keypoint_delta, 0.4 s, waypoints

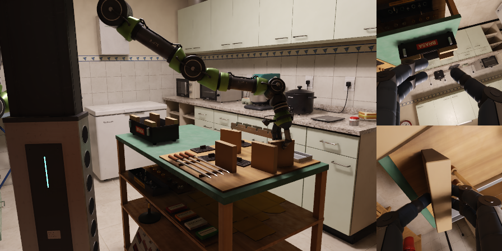R 388 330 1185, 8 97 24, -26 -21 94, 20, tips 0 -19 145, 12 18 146, -12 18 146. L -599 149 1562, 58 60 56, -44 -34 83, 33, tips 0 26 146, 12 -25 147, -12 -25 147. Base. Camera 440, 0 20 98, 100 2 0

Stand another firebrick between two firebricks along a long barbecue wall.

R498345505496498513503504485t500521491i500481493m500483494 L499500500501500500501500500t500500500i500500500m500500500 B500500500
